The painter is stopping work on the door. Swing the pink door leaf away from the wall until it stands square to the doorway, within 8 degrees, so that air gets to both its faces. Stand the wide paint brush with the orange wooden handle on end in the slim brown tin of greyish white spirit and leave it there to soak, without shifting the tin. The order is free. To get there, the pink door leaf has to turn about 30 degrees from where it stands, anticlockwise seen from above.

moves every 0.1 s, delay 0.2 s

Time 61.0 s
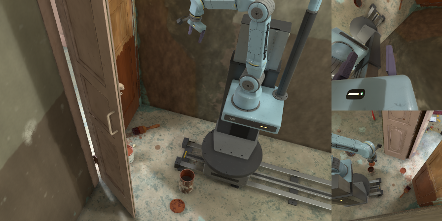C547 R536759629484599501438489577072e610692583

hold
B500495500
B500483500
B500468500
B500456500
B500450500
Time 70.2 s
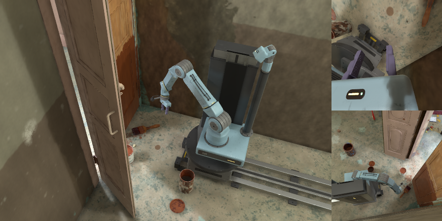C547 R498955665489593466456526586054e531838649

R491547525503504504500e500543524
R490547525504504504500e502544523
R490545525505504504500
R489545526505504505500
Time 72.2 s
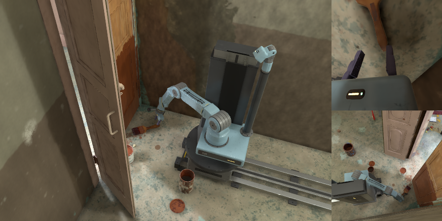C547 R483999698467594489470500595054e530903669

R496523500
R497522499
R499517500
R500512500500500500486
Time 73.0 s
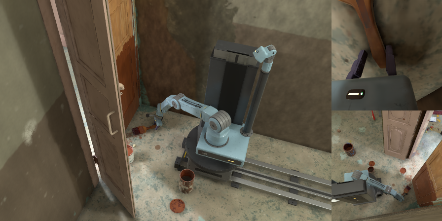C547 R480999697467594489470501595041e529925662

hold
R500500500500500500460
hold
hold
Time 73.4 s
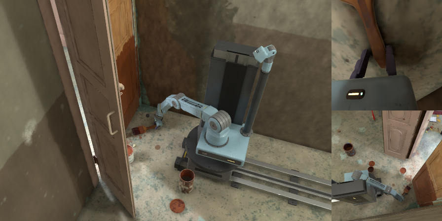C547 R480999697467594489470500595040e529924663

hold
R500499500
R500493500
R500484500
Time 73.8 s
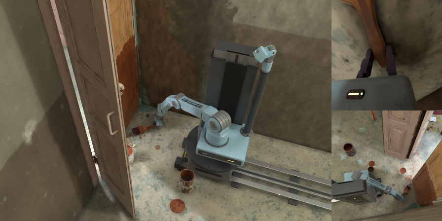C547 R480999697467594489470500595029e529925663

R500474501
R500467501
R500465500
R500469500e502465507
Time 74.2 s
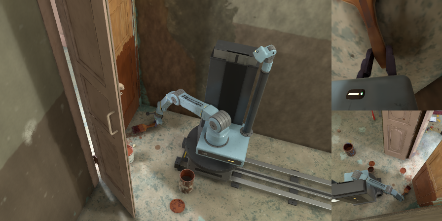C547 R481999697468594490470500595029e528916665

R500476500
R500485500
R499493500
hold
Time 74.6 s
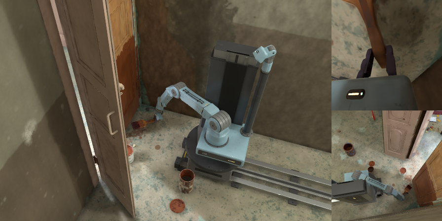C547 R481999697468594490470500595029e528901668

hold
R501495492498500499500
R503489482495501498500
R505482471492501496500
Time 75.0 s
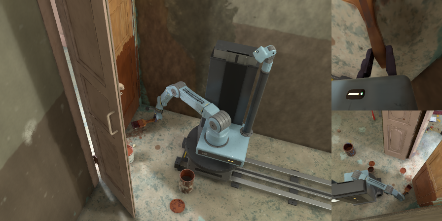C547 R481999696468594489470501595029e528900668

R507478462490501495500
R507473457489502493500
R508471455489502492500
R509471454489501492500
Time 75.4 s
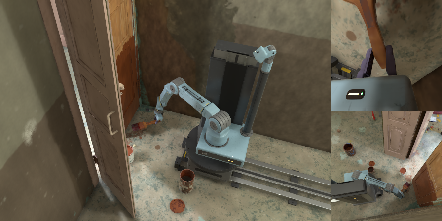C547 R483999682474594478472514595029e525889665

R510471453489501492500
R510470453490502491500e491468482
R511469453490502491500
R512470454490501490500
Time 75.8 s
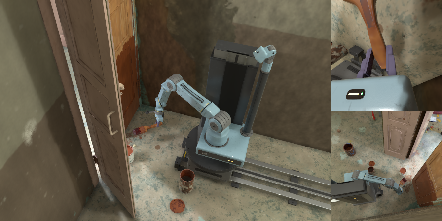C547 R487994662485592464477532592029e519874658

R512470453491501490500
R512470454492501490500
R514470454493500489500
R515471454493500488500
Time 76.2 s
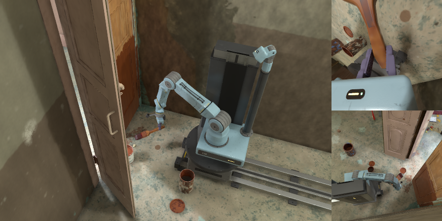C547 R492980642497588453485546587029e515861648

R515471454494500488500e494477471
R517472455495500487500e495478470
R518473455495500487500e495480468
R519473455496499486500e495482466
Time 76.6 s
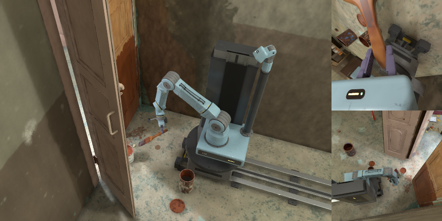C547 R499968622513583445494556583029e511849634

R520473455497498485500e497481465
R522474456498498485500e498483465
R524475456499497484500e498484462
R524477458501496483500e498487461
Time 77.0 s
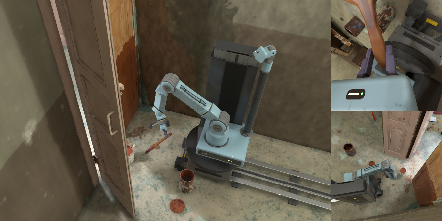C547 R508956602531575442506560580029e509840620

R525478458502496483500e499489461
R525479461503496483500e500491461
R525482463504495483500e500494462
R524485467506494484500e501496463
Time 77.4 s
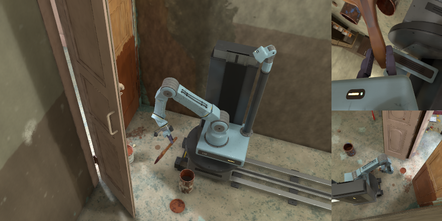C547 R519946584552566446516555582029e509834602

R524487469507494484500e501498463
R522489472508494485500e501501464
R520491475509493486500e501503465
R519493477510493487500e501505466
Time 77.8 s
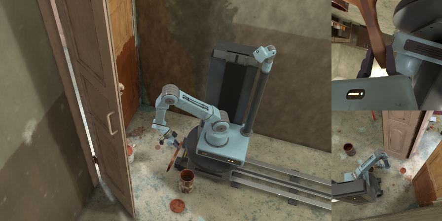C547 R529939570572555457521541589029e509832585

R518495478511493487500
R516498480511493488500
R514499481512493489500
R512501484511494491500
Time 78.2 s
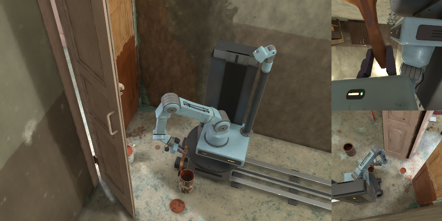C547 R538937560586545475517522596029e509833569

R510502486510494493500
R506502490508496495500
R504502493505497497500
R502501497502499498500
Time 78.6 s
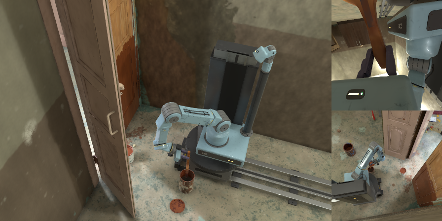C547 R543937553593536490509504599029e510838556

hold
R500499500500500500500
hold
R499501500
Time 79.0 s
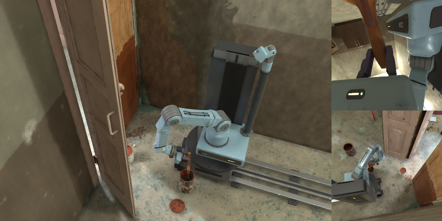C547 R543938552594534492508500600029e510840552

R498507501
R497513501e492513501
R497520501e489519500
R497525501e488524497
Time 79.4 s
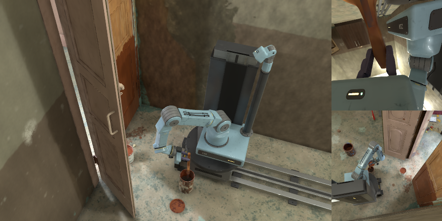C547 R543940552594534493508500600029e510841552

R499531501e486530495
R499536500e486534494
R500539500e487538493
R500540500e488539495
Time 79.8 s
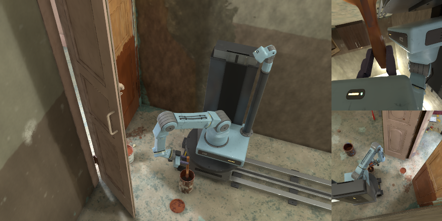C547 R542952552594534493508500600029e504852551

R500540500e489539497
R500538500e491538498
R500534500e494533497
R500529500e495527500
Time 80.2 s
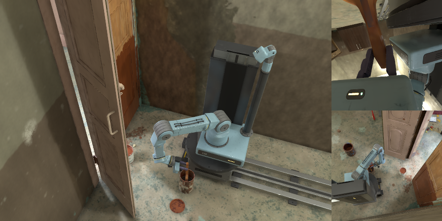C547 R542970552594534493508500600029e499869548

R500522500
R500516500
R500512499
R500512500
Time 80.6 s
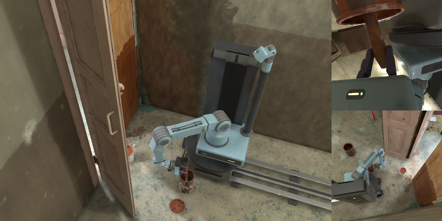C547 R542981552594534493508500600029e497882548

R500511500
R500509500
R500505500
hold
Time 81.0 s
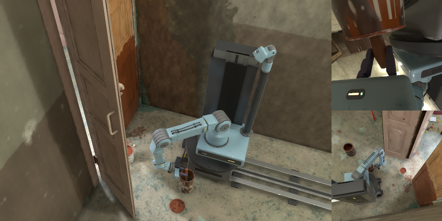C547 R542986552594534492508500600029e496887548

hold
hold
R500502501501500501531
R500501502
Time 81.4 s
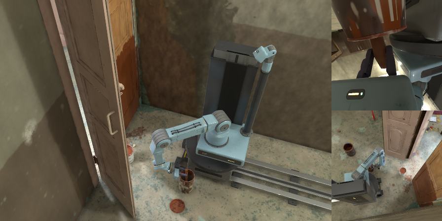C547 R542986552594533492508501600029e496888548

R501499504
R499497506
R492493506
R485487504500499500512
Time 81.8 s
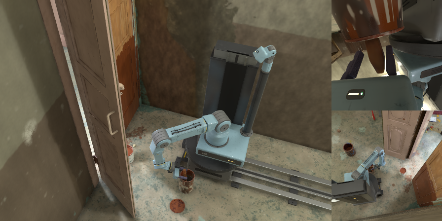C547 R542986553594534492508500600060e496888548

R481479502e499480507
R481472501e500473508
R484462501e503464507
R489455501e507457505
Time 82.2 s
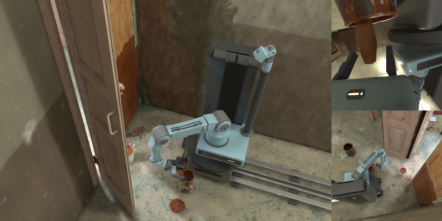C547 R535979555594534493507501600072e496883550

R492454501e509457505
R493458501e510461506
R495469500e508472505
R497480500
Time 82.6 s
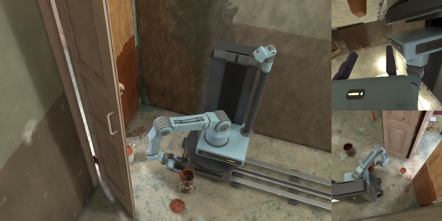C547 R530960555594535493507501600072e498865553

R499491500
hold
R500500500
hold
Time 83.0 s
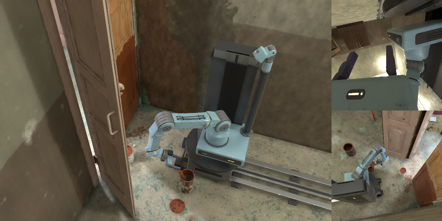C547 R529953555594534493507500600072e501856554

hold
R500498500499498501500
R501496500498494501500
R502493501496490501500
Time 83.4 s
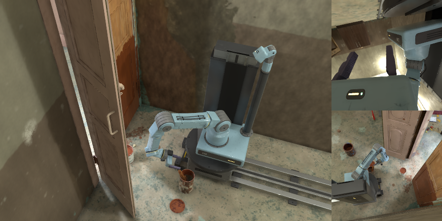C547 R529953555594534493507501600072e501856554

R501491501495486501500
R500490501494484502500
R499490501494483502500
R497490501494483502500e509488494
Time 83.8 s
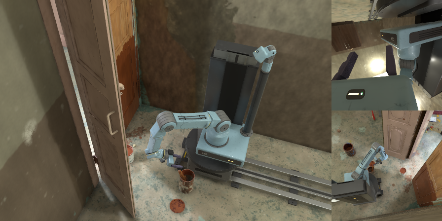C547 R530950556593536507490507599072e503853552

R496491500494483501500
R494491500494483501500
R493491499494482502500
R491491498494482502500
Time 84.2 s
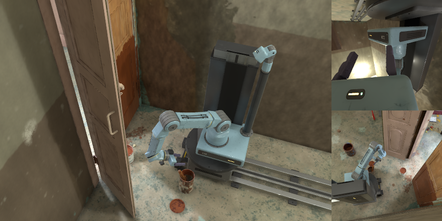C547 R528945556588540527465516592072e507848548

R490492497494483501500
R489492497494483501500
R488492496495482501500e510491494
R486492495495482501500
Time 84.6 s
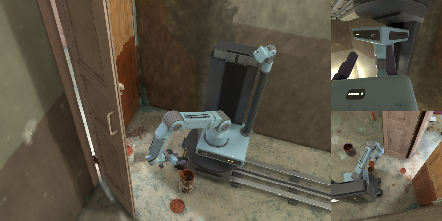C547 R524941555577546545441523577072e513843544

R484492493495482502500
R484492492496483502500
R483492491496483502500
R481491490496482502500
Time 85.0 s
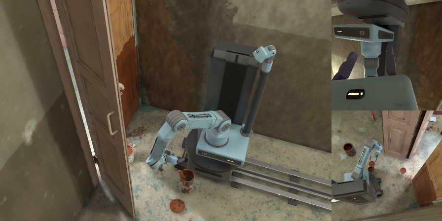C547 R518938553561552560422527557072e517839541

R481491488496482501500
R480491486496482501500
R478490485497482502500e509494494
R478490483497482503500
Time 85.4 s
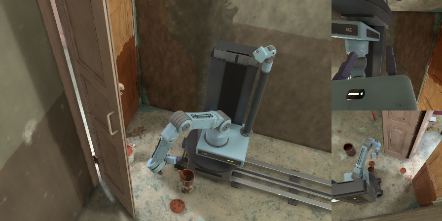C547 R509934548543557570410528532072e522836537

R477490481497482503500
R476489480498482503500
R476487479499482503500
R476486476499481503500
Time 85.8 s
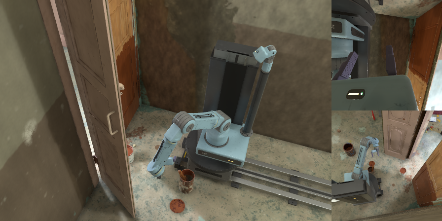C547 R499930540520562576403525505072e527834534

R476485474499481504500
R475485473499482504500e509498493
R475483471499482504500e508499494
R475482469500482505500e509500492
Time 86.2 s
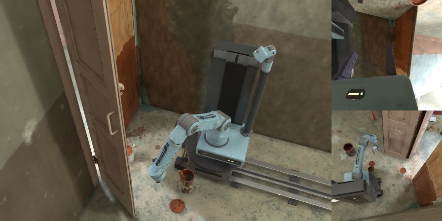C547 R489923530495563577405520477072e532832529

R475481466500482506500
R476480465501483506500
R476477463501483506500
R476476462501483507500
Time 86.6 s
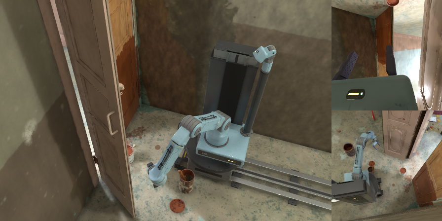C547 R477915515470562572413514452072e536832526

R477474460502482508500
R478472459502483509500
R479471458502484509500
R482473461502486509500e504509490
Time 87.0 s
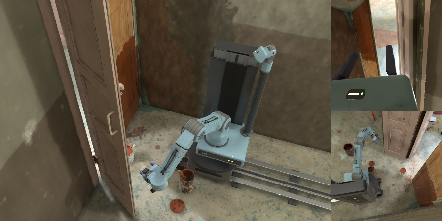C547 R467904498446556563428507431072e540834521

R486476466501489508500
R490482475501492506500
R494488485501495504500
R496494493
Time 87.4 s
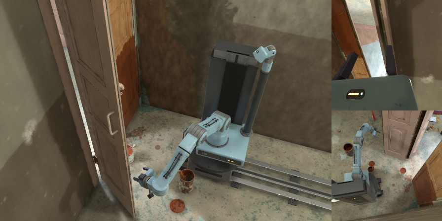C547 R460893482429548552442501419072e542838516

R499499497500499501500
hold
R500500500
R499500501
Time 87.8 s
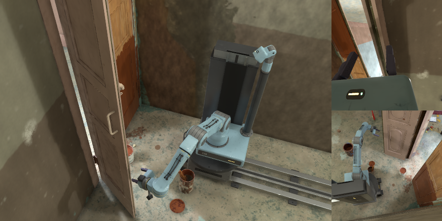C547 R458891479426545550444500417072e543840515

R494500504
R487500509
R480500514
R475500517
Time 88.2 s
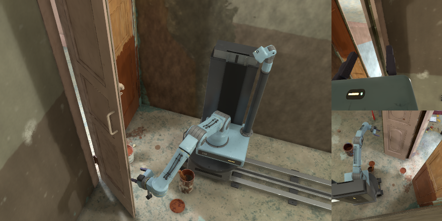C547 R457891480426545550444500417072e542840515

R476500519
R482500522500499500500
R499500524500497500500
R515500526500495500500
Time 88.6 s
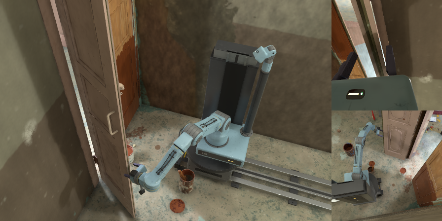C547 R447891488426545550444500417072e537840518

R522499528500495500500e514465523
R523499528500495500500
R522500527500494500500
R521500528500494500500
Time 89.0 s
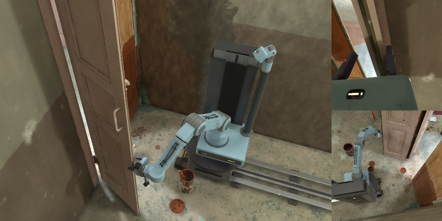C547 R453891499423545544451500413072e541828526

R520500529500495500500
R519500529500495500500
R517500529500494500500
R516500529500494499500
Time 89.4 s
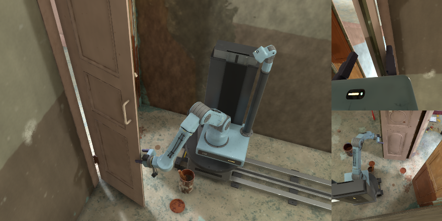C547 R462891512419545537459500409072e548816535

R514500527500495499500
R511500524500496500500
R509500521500496500500
R508500520500496500500
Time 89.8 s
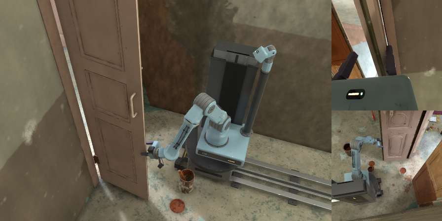C547 R469891524416545530467500406072e553809544

R507500518500497500500
R505500513500498500500
R503501506
hold
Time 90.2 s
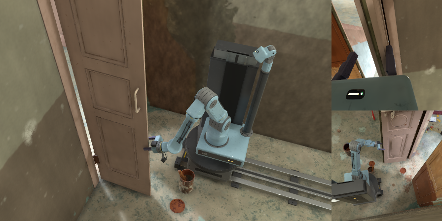C547 R472891532414545525472500404072e556805550

R500500500
hold
R501500499
R507500497
R516499494
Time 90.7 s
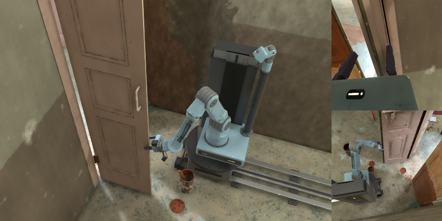C547 R472891533414545525472500404072e556804551

R525498491
R530496489
R531486489
R528475491500499500500
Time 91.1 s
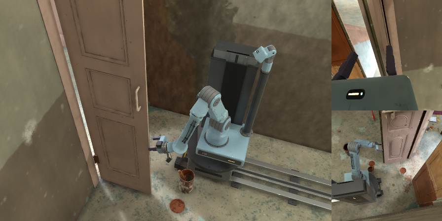C547 R481890530414545525472500404072e560803551

R522470494
R516469495
R510475496
R506484498
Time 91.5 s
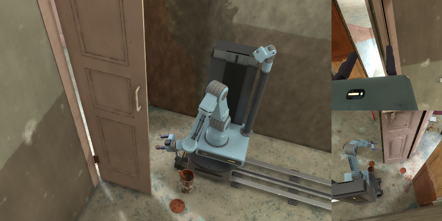C547 R492880526414545524473500404072e569798557

R503492499
hold
hold
hold
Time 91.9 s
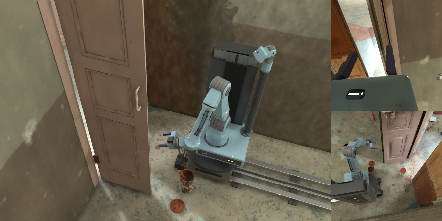C547 R494873526414545524473500404072e574796562

hold
hold
hold
hold
